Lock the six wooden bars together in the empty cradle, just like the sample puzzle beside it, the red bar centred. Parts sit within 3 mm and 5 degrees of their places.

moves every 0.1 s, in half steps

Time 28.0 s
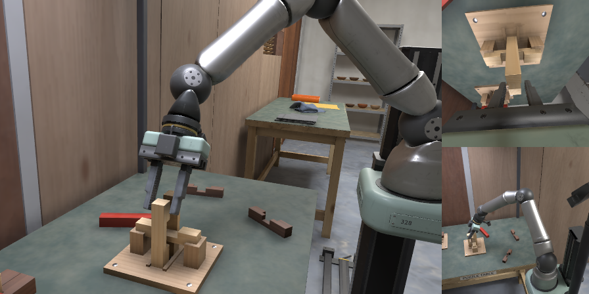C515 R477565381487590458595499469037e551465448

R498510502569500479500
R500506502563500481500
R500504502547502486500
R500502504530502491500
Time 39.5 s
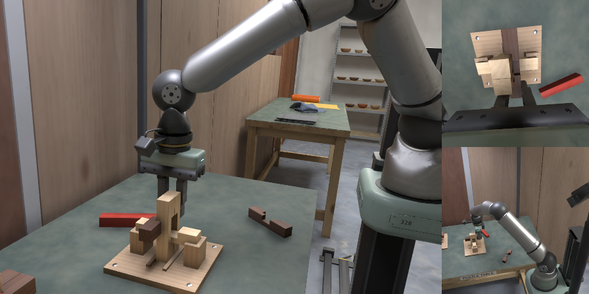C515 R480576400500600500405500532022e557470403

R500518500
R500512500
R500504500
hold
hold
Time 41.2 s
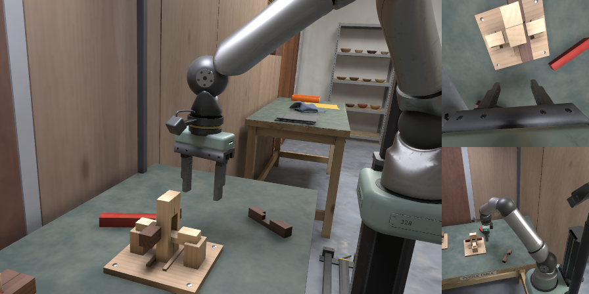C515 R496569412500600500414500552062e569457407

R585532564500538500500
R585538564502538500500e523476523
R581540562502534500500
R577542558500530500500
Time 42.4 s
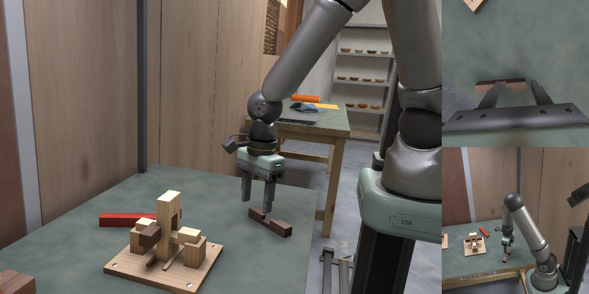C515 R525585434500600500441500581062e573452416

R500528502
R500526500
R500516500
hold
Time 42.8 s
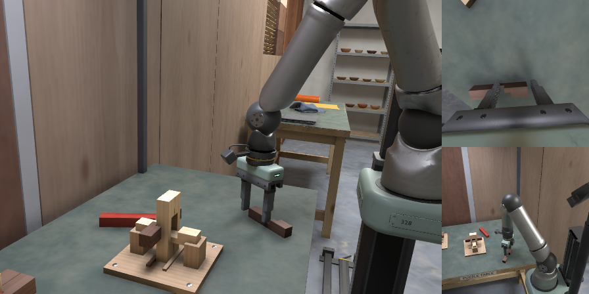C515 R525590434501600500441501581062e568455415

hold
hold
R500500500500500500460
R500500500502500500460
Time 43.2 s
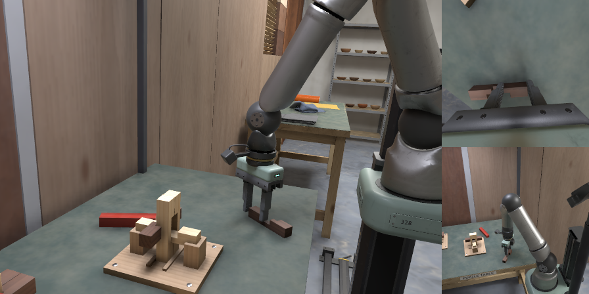C515 R525590434500600500441500581047e568455415

R500500500500500500460
R500500500500500500490
R500500500500500500490
R500500498500500500490
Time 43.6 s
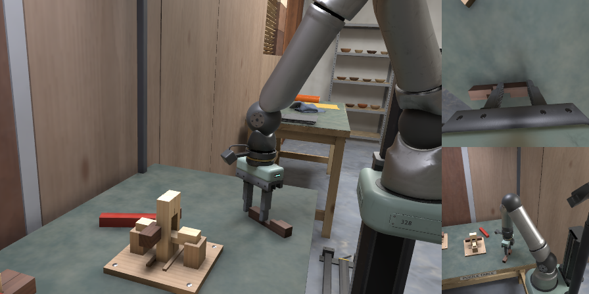C515 R525590434501600500441500581047e569455415

hold
hold
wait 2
R496484492500494500500
R489468480500486500500
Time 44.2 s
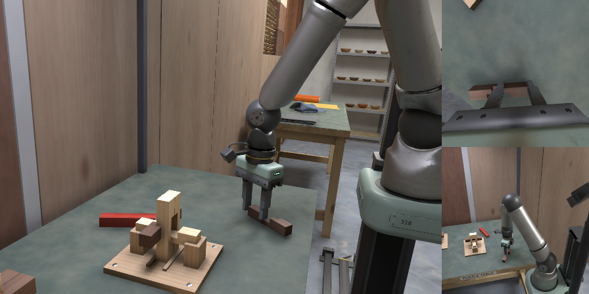C515 R524588433500600500438500579047e570454415

R478456459500466500500
R465450438500446500500
R461450428500432500500
R461454428500424500500
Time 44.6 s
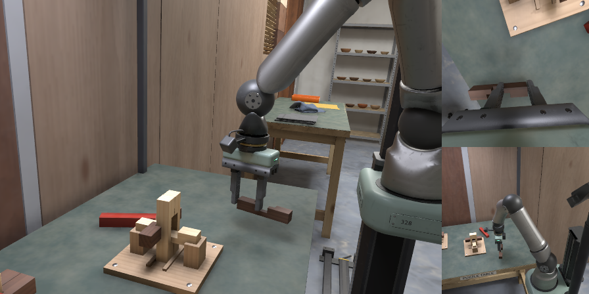C515 R517577419500600500411500546047e576451412

R461458432500420500500
R463460432500418500500
R463460434500418500500
R461460436500416500500
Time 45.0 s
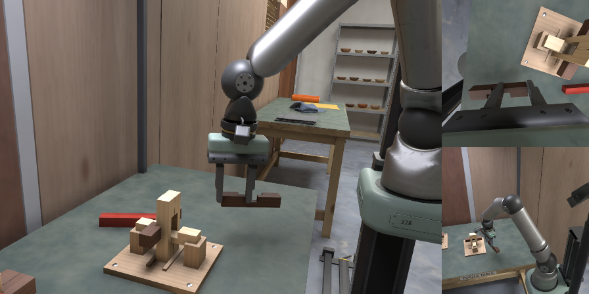C515 R508568404500600501401500484047e577451412

R461462438498416500500
R461464436498418500500
R457462434500420500500
R453462430500420500500e472518497
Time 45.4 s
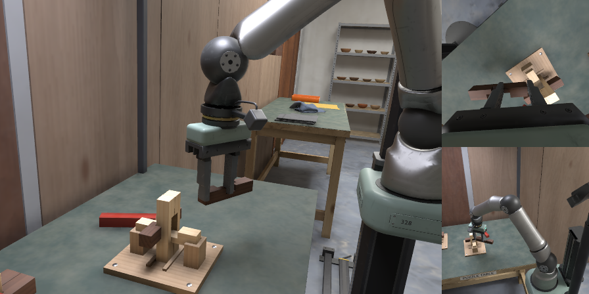C515 R499560390500600501430500429047e574453411

R449464430500426500500
R447468436500438500500
R454480454500456500500
R463492476498474500500
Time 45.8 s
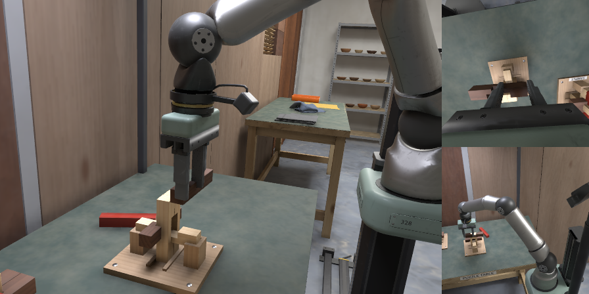C515 R488554378500600501465501406047e566459409

R478498491498488500500
hold
hold
hold
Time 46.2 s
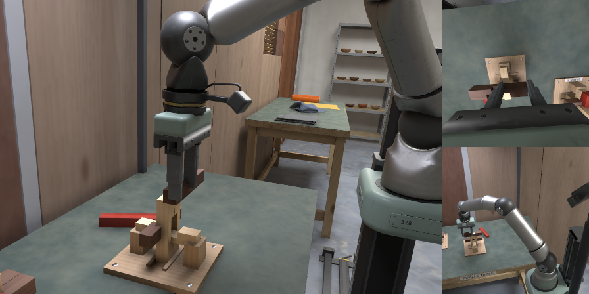C515 R487554377500600500468500405047e564460409

R488506503
R478512505
R480516507
R490518504
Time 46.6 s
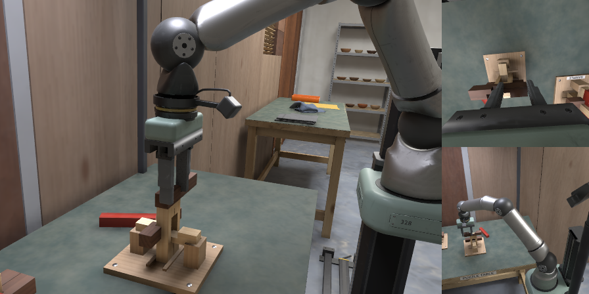C515 R483557378500600500468500405047e561463408

R496524502
R498532500
R498542500
R498552500
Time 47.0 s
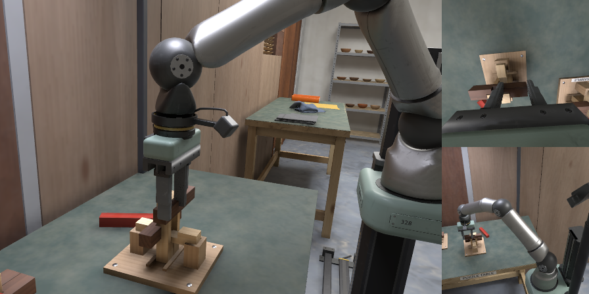C515 R483565378500600500468500405047e559465407

R498548500
R498534500
R500524500
R500520500
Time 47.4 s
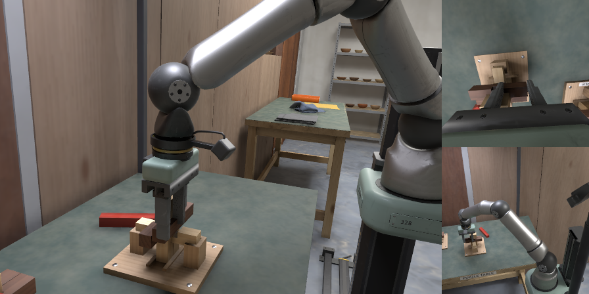C515 R482572379500600500468500405047e556469406

R500520500
R500520500
R500512500
hold
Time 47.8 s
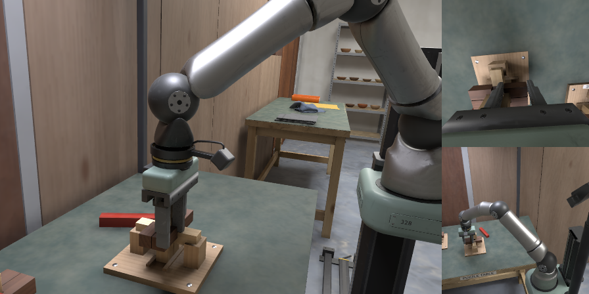C515 R482575379500600500468500405047e555470405

R500500500
hold
R500500500502500500510
R500500500500500500509
hold
R500500502500500500500
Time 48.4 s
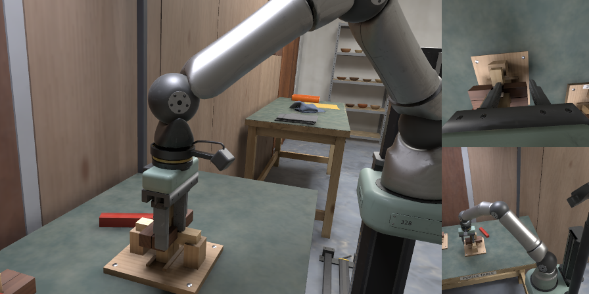C515 R482575379500600500468500405056e555470405

R500496500
R504482498
R510464498500498500500
R522438501500496500500
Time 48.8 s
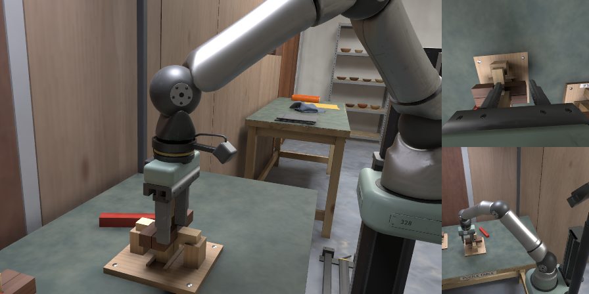C515 R483571378500600500469500405056e557468406

R526420509500492500500
R500420534500488500500
R461436562500486500500
R432462577500486500500
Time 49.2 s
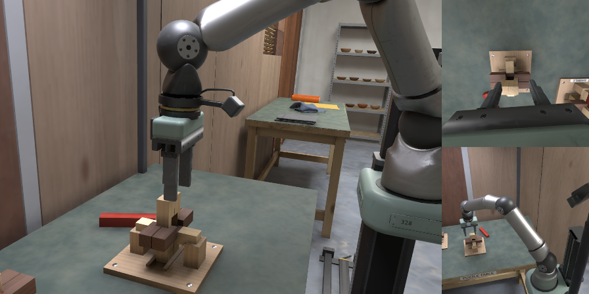C515 R482555386500600500477500403056e562461412

R422486578500484500500
R416508576500482500500
R416522576500482500500
R417534572500484500500
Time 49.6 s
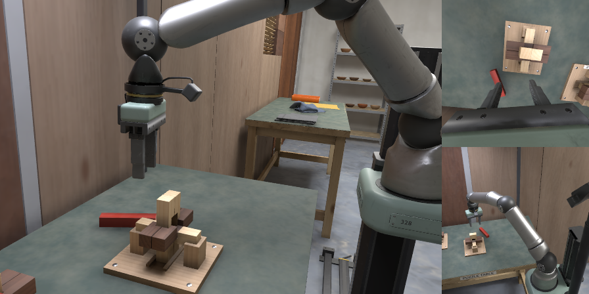C515 R464555403500600500489500401056e549470419

R419546566502484500500
R425560562502484500500
R435572555500484502500
R450584542498486502500
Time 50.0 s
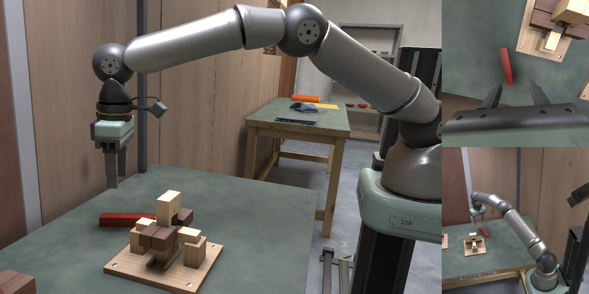C515 R448568416500600501502501400056e536488426

R463586528500490502500
R479570513500494502500
R492548504500496500500
R498522502
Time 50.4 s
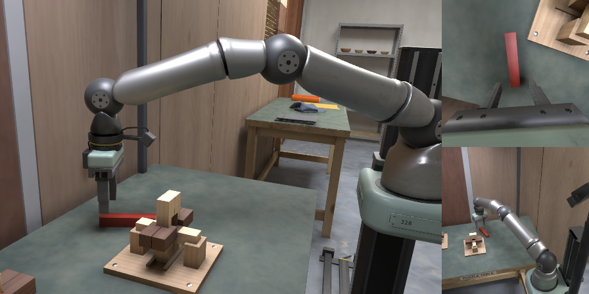C515 R443583420500600500508500400056e530501428

hold
hold
hold
hold
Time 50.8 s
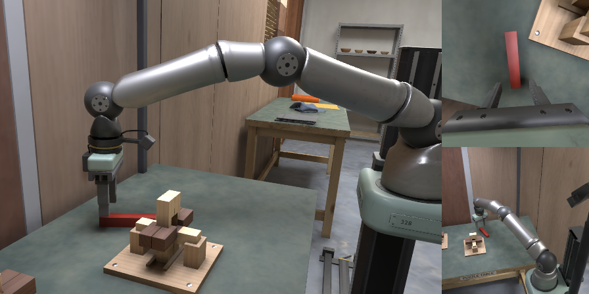C515 R443584420500600500508500400056e530501428

R502518500500500500488
R502536500
R500542500
R500534500
